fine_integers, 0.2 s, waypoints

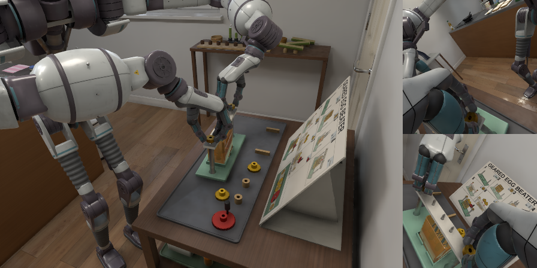R 634 100 156, 2 3 -100, 66 75 4, 17, tips 22 40 152, 33 77 154, 9 78 153. L 560 299 156, 0 -6 -100, 24 97 -6, 17, tips 22 -37 153, 33 -75 154, 8 -74 154. Base. Camera 1102 -403 605, -59 60 -54, 74 67 -6
63413,10041,15610,10955,29321,583,1691,2156,4036,15245,3346,7740,15418,886,7793,15340,56035,29861,15642,3791,31121,-937,1668,2195,-3725,15256,3304,-7475,15416,807,-7391,15398,0,0,0

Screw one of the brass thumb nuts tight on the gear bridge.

63676,10243,15394,15768,26879,625,195,2175,5675,14723,3220,7088,15214,894,7383,15221,56172,29811,15574,9098,30175,-772,173,2059,-5174,14848,3282,-6913,15203,811,-6635,15086,-3,11,-3
